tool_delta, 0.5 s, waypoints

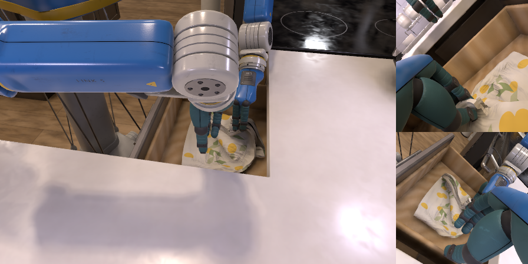R 14 350 350, -2 99 -10, 24 10 96, 30, tips 15 24 125, 21 69 126, 4 70 125. L 99 465 507, -5 97 -23, 17 24 95, 2, tips 15 -30 124, 21 -49 125, 4 -47 126. Base. Camera 1289, 0 69 72, 100 0 0

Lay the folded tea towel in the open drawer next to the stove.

R500500500500500500501t500500499i500500500m500500501 L542470494486500500498t505462483i497527485m502513492 B500500500
